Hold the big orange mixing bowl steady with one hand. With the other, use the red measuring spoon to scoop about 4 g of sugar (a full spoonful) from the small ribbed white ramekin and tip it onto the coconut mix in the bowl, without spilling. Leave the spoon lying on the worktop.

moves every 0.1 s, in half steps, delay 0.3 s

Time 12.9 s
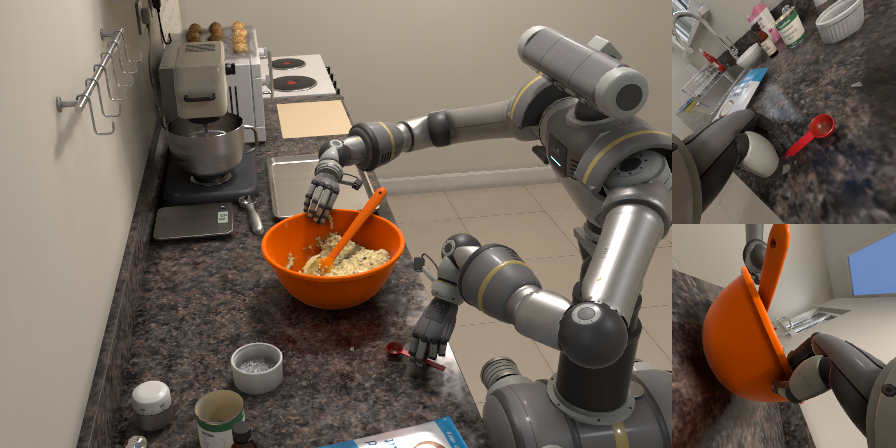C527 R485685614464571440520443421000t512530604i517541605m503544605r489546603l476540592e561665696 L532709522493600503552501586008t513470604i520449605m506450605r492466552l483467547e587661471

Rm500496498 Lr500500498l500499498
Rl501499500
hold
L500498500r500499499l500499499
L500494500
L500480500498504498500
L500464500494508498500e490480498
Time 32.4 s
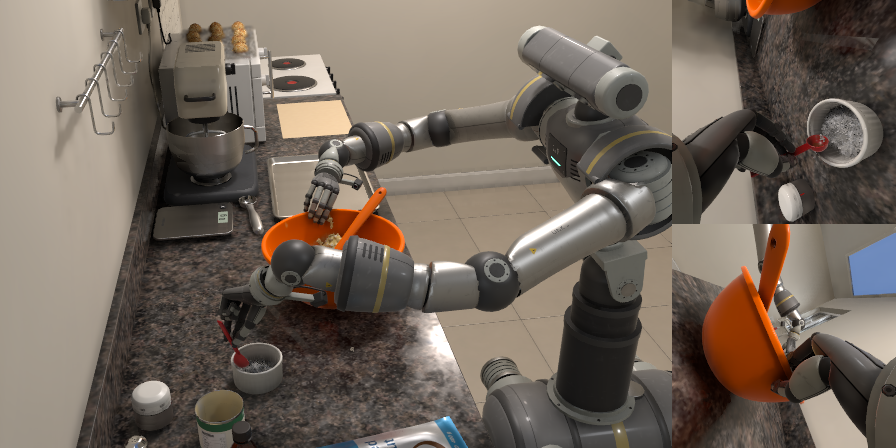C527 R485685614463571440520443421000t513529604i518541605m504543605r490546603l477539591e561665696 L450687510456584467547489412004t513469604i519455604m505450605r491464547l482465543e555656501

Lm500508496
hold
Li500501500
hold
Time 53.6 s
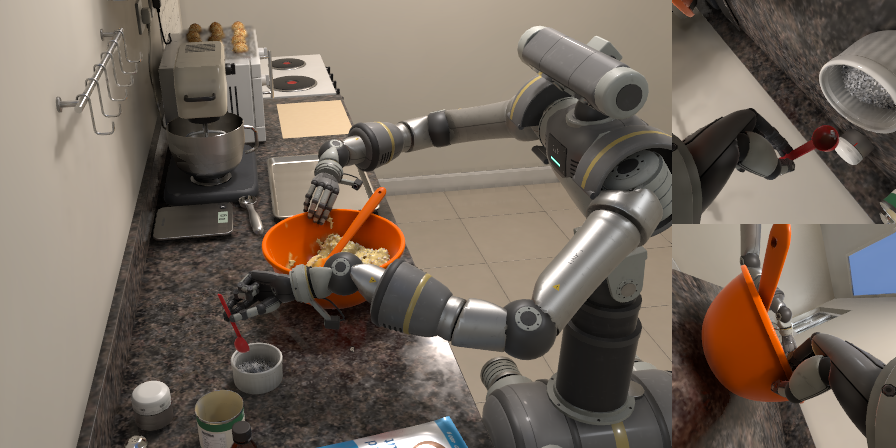C527 R485685614463571440520443421000t512530604i518541605m503543605r489546602l476539592e561665696 L450678512425519437562487422006t508472605i514454606m505452605r491464547l482465542e568674492

hold
hold
hold
hold
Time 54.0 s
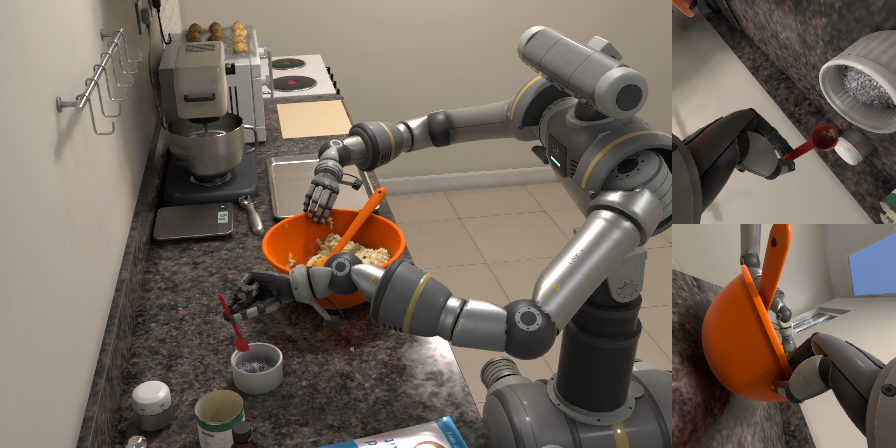C527 R485685614463571440520443421000t512530604i518541605m503543605r489546602l476539592e561665696 L450678512425519437562487422006t508472605i514454606m505452605r491464547l482465542e568674492

Lt506477491
hold
hold
hold
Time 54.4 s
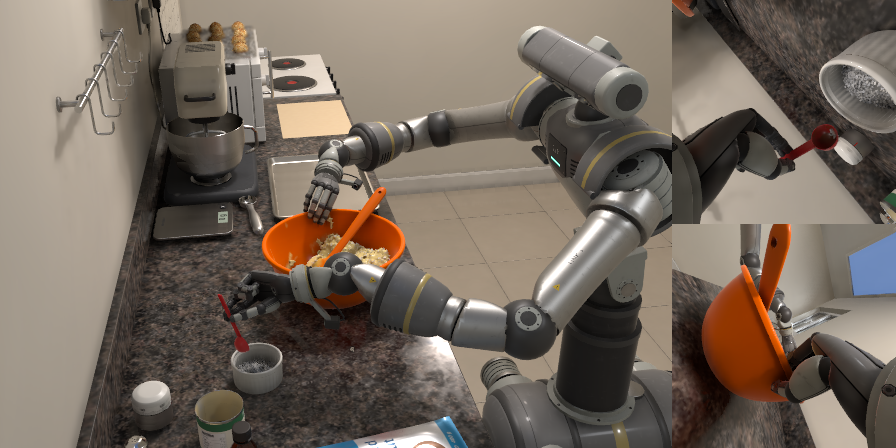C527 R485685614463571440520443421000t512530604i518541605m503543605r489546602l476539592e561665696 L450678512425519437562487423006t508472605i514454606m505452605r491464547l482465542e568674492

hold
hold
hold
hold
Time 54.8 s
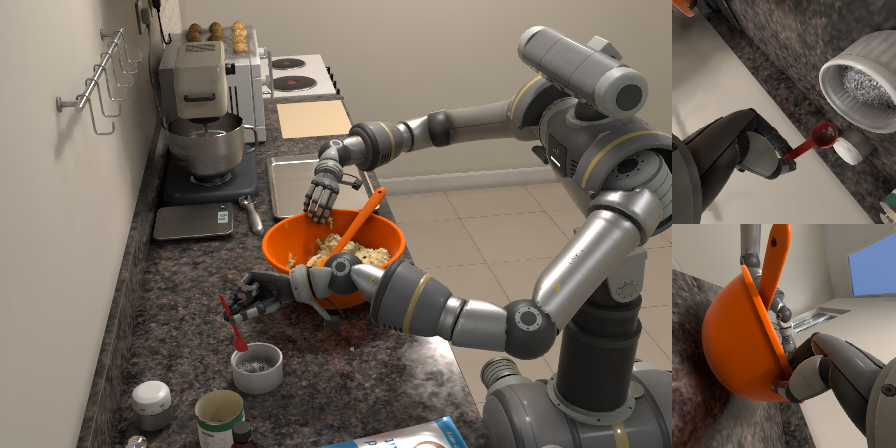C527 R485685614463571440520443421000t512530604i518541605m503543605r489546602l476539592e561665696 L450678512425519437562487423006t510472605i514454606m505452605r491464547l482465542e568674492

hold
hold
hold
hold
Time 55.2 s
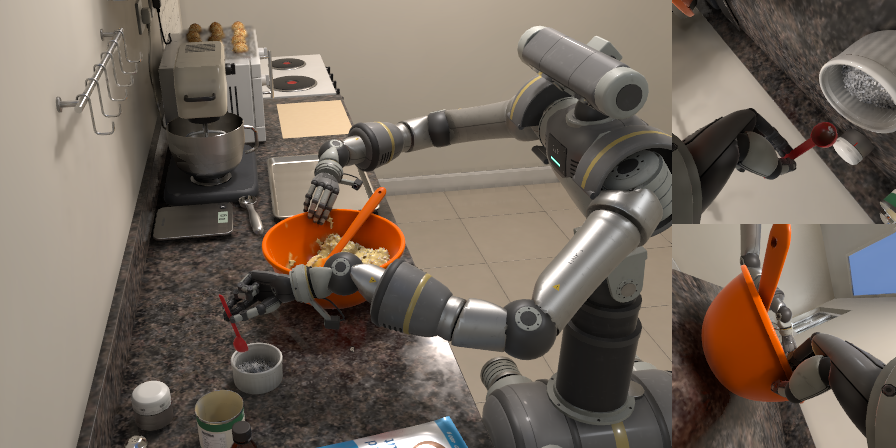C527 R485685614463571440520443421000t512530604i518541605m503543605r489546602l476539592e561665696 L450678512425519437562487422006t510472605i514454606m505452605r491464547l482465542e568674492

hold
hold
hold
hold
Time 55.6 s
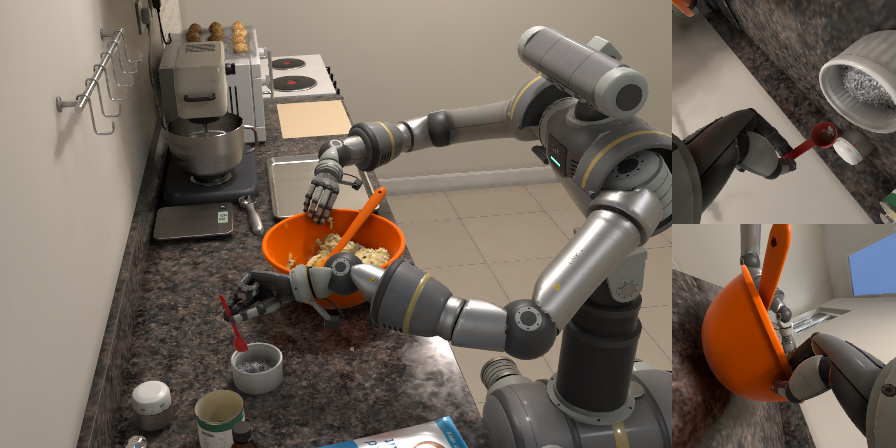C527 R485685614463571440520443421000t512530604i518541605m503543605r489546602l476539592e561665696 L450678512425519437562487422006t510472605i514454606m505452605r491464547l482465542e568674492

hold
hold
hold
hold
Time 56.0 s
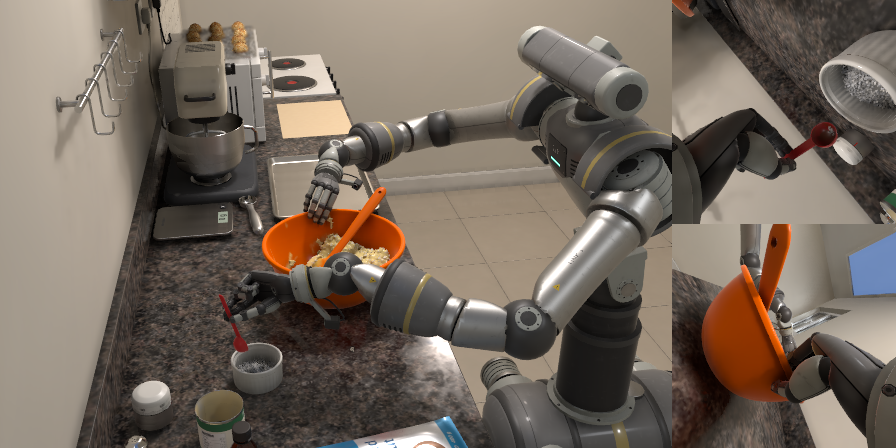C527 R485685614463571440520443421000t512530604i518541605m503543605r489546602l476539592e561665696 L450678512425519437562487422006t510472605i514454606m505452605r491464547l482465542e568674492

hold
hold
Lt503476491
hold
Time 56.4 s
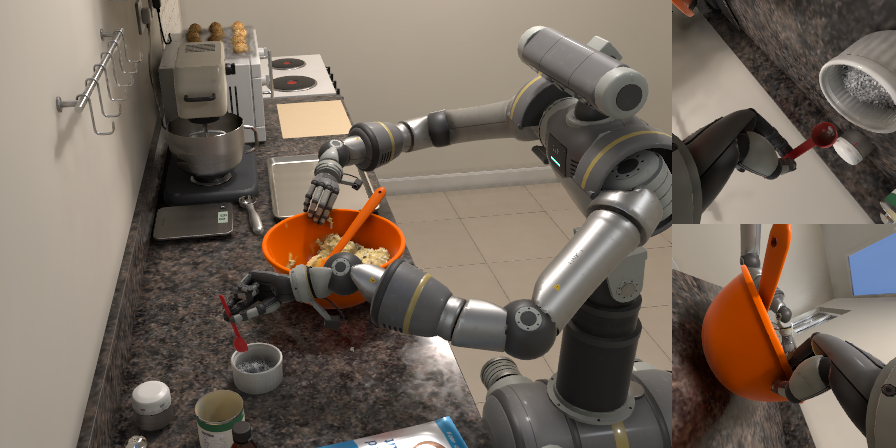C527 R485685614463571440520443421000t512530604i518541605m503543605r489546602l476539592e561665696 L450678512425519437562487422006t510472605i514454606m505452605r491464547l482465542e568674492

hold
hold
Rt503510497i499496498m500497499r501497499
hold
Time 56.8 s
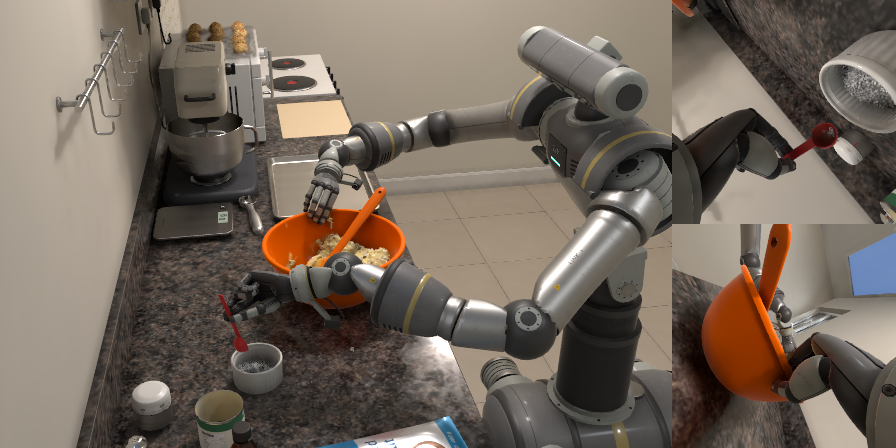C527 R485685614463571440520443421000t512530604i518541605m503543605r489546602l476539592e561665696 L450678512425519437562487422006t509472605i514454606m505452605r491464547l482465542e568674492

hold
hold
hold
hold
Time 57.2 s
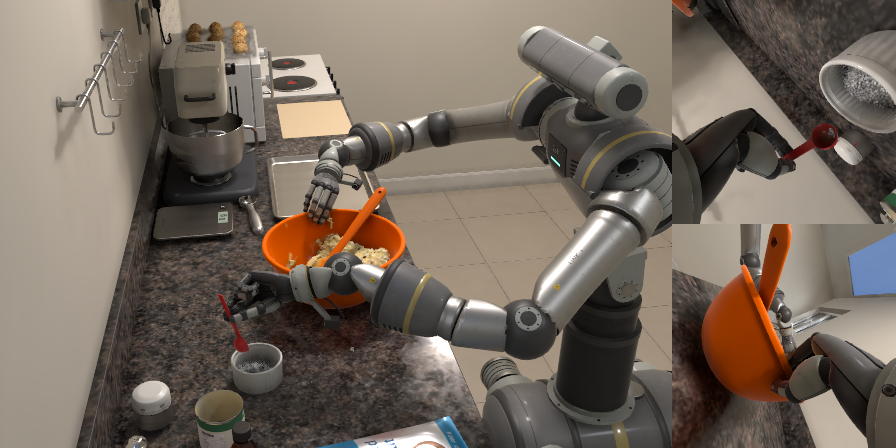C527 R485685614463571440520443421000t513530604i517541605m503543606r490547603l476539592e561665696 L450678512425519437562487422006t508472605i514454606m505452605r491464547l482465542e568674492

hold
hold
hold
hold
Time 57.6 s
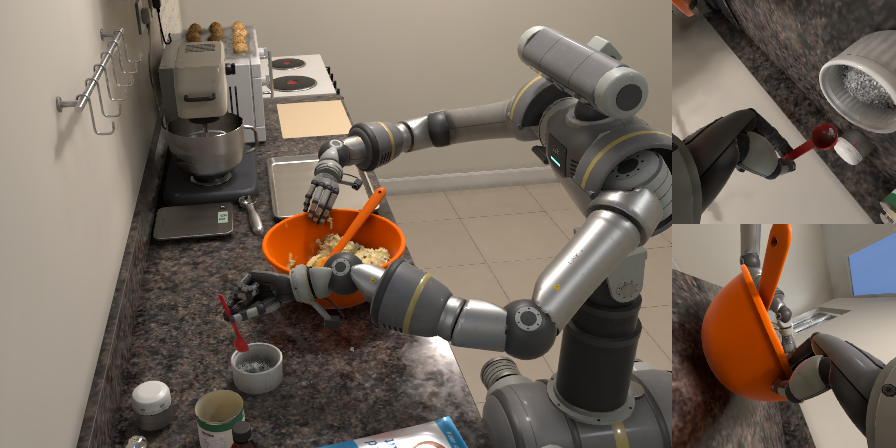C527 R485685614463571440520443421000t513530604i517541605m503544606r490547603l476539592e561665696 L450678512425519437562487422006t508472605i514454606m505452605r491464547l482465542e568674492

hold
hold
hold
hold
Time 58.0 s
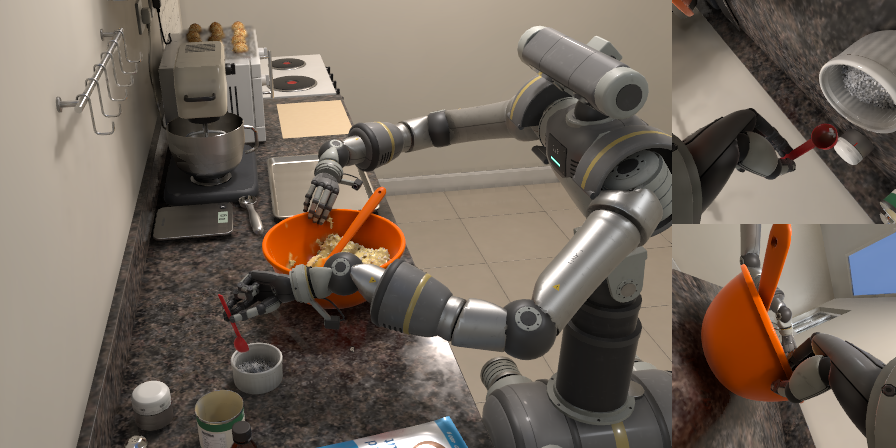C527 R485685614463571440520443421000t513530604i517541605m503544606r490547603l476539592e561665696 L450678512425519437562487422006t508472605i514454606m505452605r491464547l482465542e568674492

hold
hold
Lt505476491
hold
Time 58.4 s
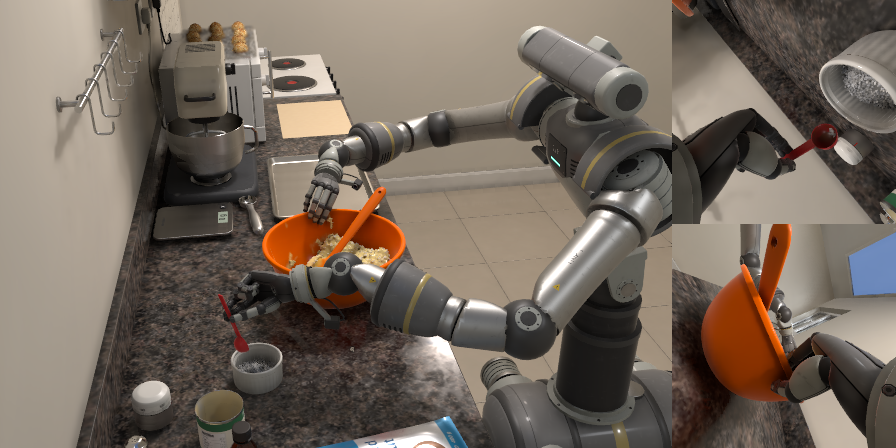C527 R485685614463571440520443421000t513530604i517541605m503544606r490547603l476539592e561665696 L450678512425519437562487422006t508472605i514454606m505452605r491464547l482465542e568674492

hold
hold
hold
hold
